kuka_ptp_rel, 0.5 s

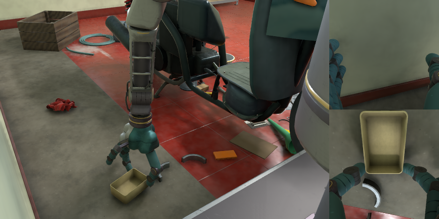R joints 70 114 -37 35 -104 -26 135, 152 -676 48, 8 3 -100, 27 -96 -1, 85, tips 0 -58 232, 37 144 222, 0 55 234, -37 144 222. L joints 90 111 12 90 85 60 -130, 459 182 384, 95 -26 -19, -26 -97 3, 202, tips 0 120 232, 37 -117 234, 0 -117 234, -37 -117 234. Torso joints 6. Camera 540 91 853, -47 -72 -51, -84 55 0

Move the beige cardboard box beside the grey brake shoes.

R: PTP_REL {A1 0.04, A2 0.00, A3 -0.06, A4 -0.06, A5 -0.01, A6 -0.04, A7 0.08}
R: GRIP(91.8)
R: SET_thumb({thumb_x 0.0, thumb_y -7.3, thumb_z 0.1})
R: SET_index({index_x 0.0, index_y -3.3, index_z 1.6})
R: SET_middle({middle_x 0.0, middle_y 8.2, middle_z -0.1})
R: SET_ring({ring_x 0.0, ring_y -4.3, ring_z 2.1})
